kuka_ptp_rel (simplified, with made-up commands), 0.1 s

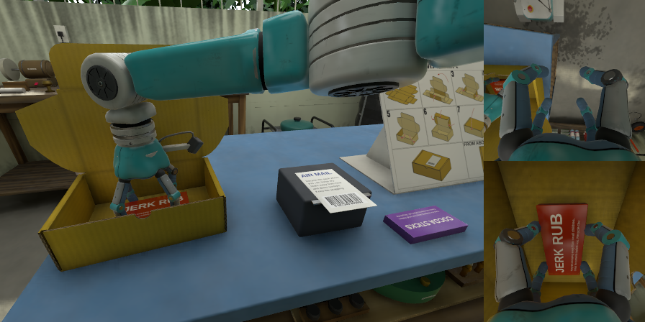R joints 76 6 -69 50 72 -83 -76, 513 12 27, 1 -1 -100, -69 72 -1, 84, tips 0 -51 123, 45 0 123, 0 46 123, -48 0 123. L joints 63 53 -47 115 85 -106 26, 409 217 178, -1 1 -100, -71 70 1, 64, tips 0 39 123, 39 0 123, 0 -39 123, -38 0 123. Torso joints 466. Base. Head -20 26. Camera 163 -31 270, 84 -31 -44, -34 -94 0

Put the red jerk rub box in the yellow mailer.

R: PTP_REL {A1 -0.09, A2 -0.23, A3 -0.04, A4 -0.58, A5 -0.05, A6 0.22, A7 -0.34}
R: GRIP(69.3)
L: PTP_REL {A1 -0.01, A2 -0.01, A3 -0.02, A4 -0.11, A5 -0.02, A6 0.02, A7 -0.10}
L: GRIP(64.4)
